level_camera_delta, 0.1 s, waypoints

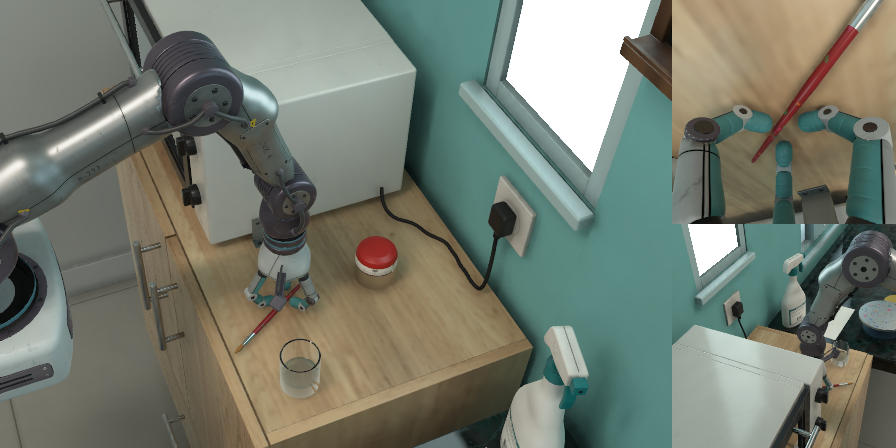R -34 1030 825, -1 100 0, -83 0 55, 25, tips 0 -18 111, 17 10 111, -17 10 111. Camera 1030, 3 72 69, 100 -4 0

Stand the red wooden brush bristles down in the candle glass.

R500500500500500499494t500502500i496498500m504498500
